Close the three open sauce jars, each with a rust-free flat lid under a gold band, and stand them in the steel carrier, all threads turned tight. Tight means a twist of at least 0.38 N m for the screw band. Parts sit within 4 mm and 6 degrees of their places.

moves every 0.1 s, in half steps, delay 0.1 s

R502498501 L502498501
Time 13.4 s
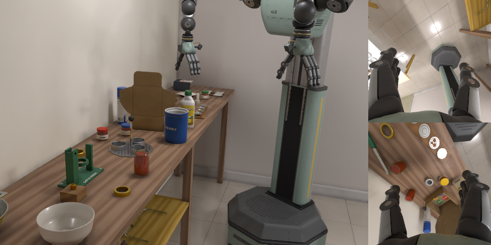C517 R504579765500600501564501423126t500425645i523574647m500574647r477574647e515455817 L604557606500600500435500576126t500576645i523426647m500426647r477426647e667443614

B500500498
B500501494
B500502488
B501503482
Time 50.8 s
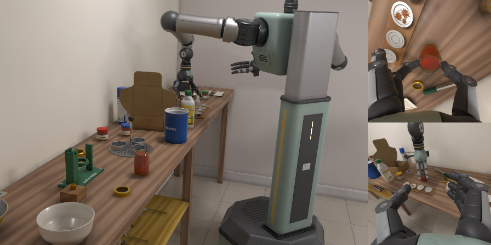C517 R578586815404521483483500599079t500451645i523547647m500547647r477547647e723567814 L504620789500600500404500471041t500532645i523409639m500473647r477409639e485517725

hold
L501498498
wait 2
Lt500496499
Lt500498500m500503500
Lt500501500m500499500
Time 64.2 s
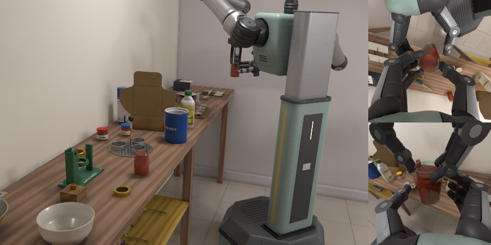C517 R578586815404521483483500599079t500451645i523547647m500547647r477547647e723567814 L576573814500600500495500400039t500526644i523480645m500470647r477481645e525481763

Rt500505500i500495500m500495500r500495500 L501494496i500511497r500510497
Ri500495500m500495500r500495500 L501492496503500500500
Ri500495500m500495500r500495500
Rt500504500i500495500m500495500r500495500 L498492496503498500500
Rt500505500
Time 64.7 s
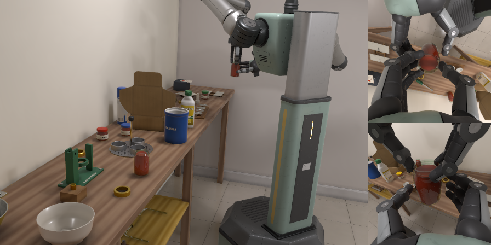C517 R578586815404521483483500599069t500455645i523542647m500542646r477542646e723567814 L576572814500600501495501400039t500526644i523480645m500470647r477481645e525480763

Rt500508500i500495500m500495500r500495500 L500494497502500501500
Rt500510500i500492500m500492500r500492500 L500496497
Rt500511500i500490500m500490500r500490500
Rt500512500i500489500m500489500r500489500
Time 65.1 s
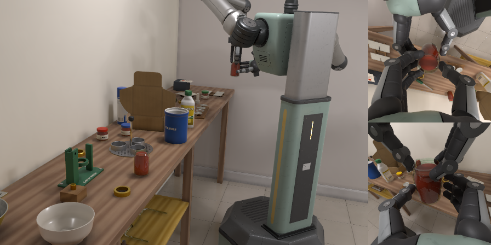C517 R578586815404521483483500599057t500462645i523536647m500536647r477536647e723567814 L576572814500600502495502400039t500526644i523480645m500470647r477481645e525480762

Rt500505500i500499500m500498500r500499500
Rt500517496i500494498m500493498r500494498
Rt500529490i500487496m500487496r500487496
Rt500532489i500484496m500484496r500484496
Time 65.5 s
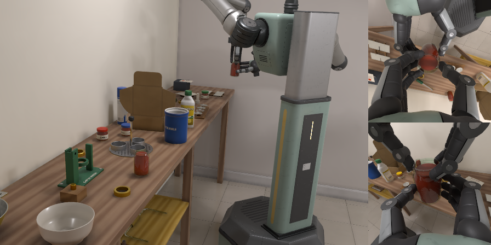C517 R578586815404521483483500599049t500465645i523532647m500532647r477532647e723567814 L576572814500600502495502400039t500526644i523480645m500470647r477481645e524480762

Rt500533488i500482496m500482496r500482496
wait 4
R497498497
hold
hold
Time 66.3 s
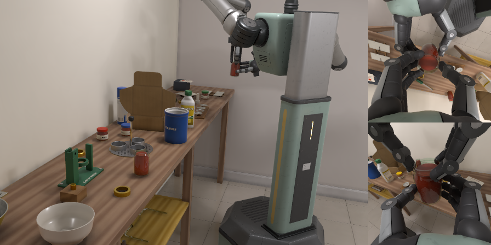C517 R578586815404521483483500599047t500466645i523531646m500531646r477531646e722567814 L576572814499600502495502400039t500526644i523480645m500470647r477481645e524480762

hold
L501500496t500486496i500506498m500514496r500505498
R500498497 Lt500501500i500501500m500501500r500501500
Li500499500m500499500r500499500
hold
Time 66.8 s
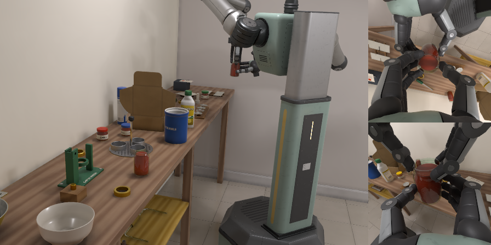C517 R578586815404521483483500599047t500466645i523531646m500531646r477531646e722567814 L576572814500600502495502400042t500529644i523479646m500468647r477480646e524480763

L498498496t500500499i500499500m500499500r500499500
Lt500501500i500499500r500499500
Lt500504500i500495500m500496500r500495500
L500498497t500509500i500486500m500492499r500486500
Lt500508500i500484500r500483500
Lt500505501i500491501m500497500r500489501
Lm500501500r500497500
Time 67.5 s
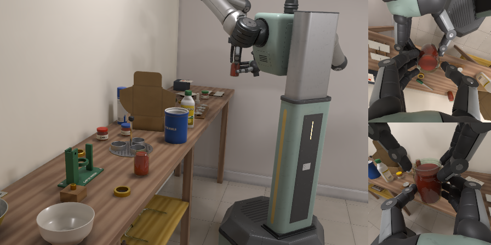C517 R578586815404521483483500599047t500467645i523531646m500532647r477531646e722567814 L576572814500600502495502400056t500535644i523467646m500461646r477468646e524480762

Li500501500m500503500r500501500
L500494497t500504500i500497500m500499500r500498500
L500488497
L500478497m500499500
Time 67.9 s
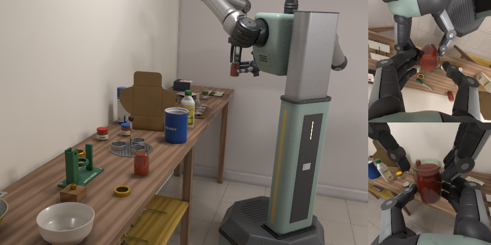C517 R577586815404521483483500599047t500467645i523531646m500532647r477531646e722567814 L576571814500600502495502400059t500538645i523463647m500461646r477463646e525479762

L498468496r500498500
L498466496e504480488
L500474497e509476489
L501484496e509482492
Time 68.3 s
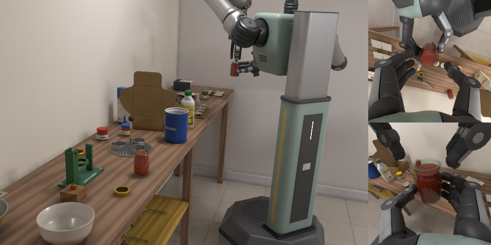C517 R577586815404521483483500599047t500467645i523531646m500532647r477531646e722567814 L576566814500600502495502400062t500540645i523461647m500461646r477461646e525477760

L500492497
hold
hold
Lt500502501i500496501m500499501r500496501
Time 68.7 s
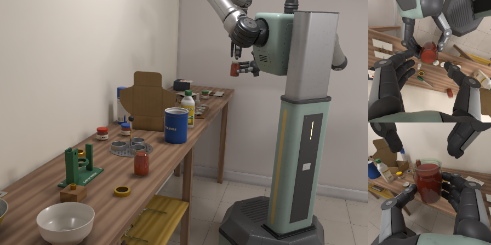C517 R578586815404521483483500599047t500467645i523531646m500532647r477531646e722567814 L576564814500600502495502400062t500540645i523461647m500461646r477461646e526474759

Lt500511503i500485501m500490502r500483501
Lt500522503i500459496m500478502r500459496
Lt500529500i500449488m500471500r500449488
Lt500526498i500459485m500476498r500460486
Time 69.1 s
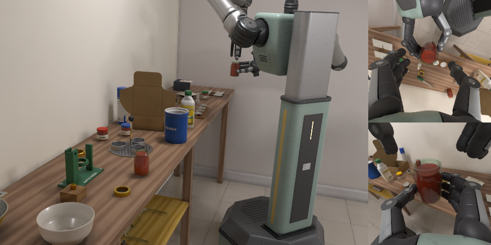C517 R578586815404521483483500599047t500467645i523531646m500532647r477531646e722567814 L576564814500600502495502400101t500559648i523424645m500440649r477423645e526474759

Lt500518497i500477487r500480489
Lt500508498i500487490r500488490
Lm500498499
Lr500492493
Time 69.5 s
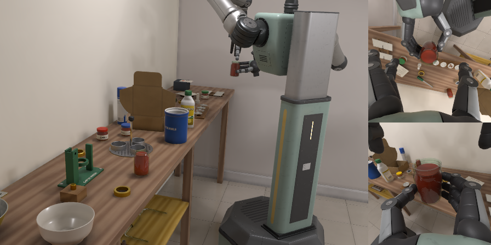C517 R578586815404521483483500599047t500467645i523531646m500532647r477531646e722567814 L576564814500600502495502400126t500575646i523399631m500427647r477403634e526474759

L493502496t500497499m500503500r500495495
L481510498t500494499m500507500
L462522500t500491499m500509500
L436534502t500490500m500510500
